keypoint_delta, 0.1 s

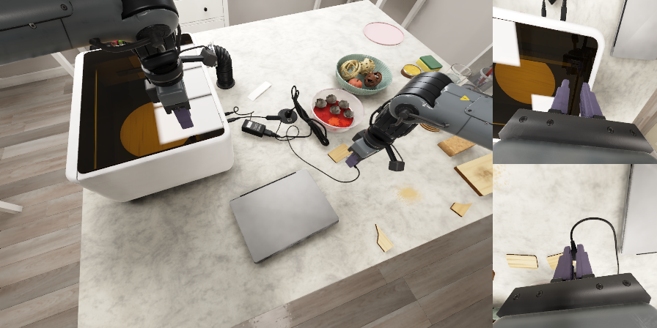R 353 564 295, 0 100 0, -89 0 -46, 11. L -151 372 314, 0 100 0, 31 0 -95, 24. Base. Camera 654, 0 89 45, 100 0 0

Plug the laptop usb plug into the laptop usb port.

R483480502487500499513500501 L500500500 B500500500
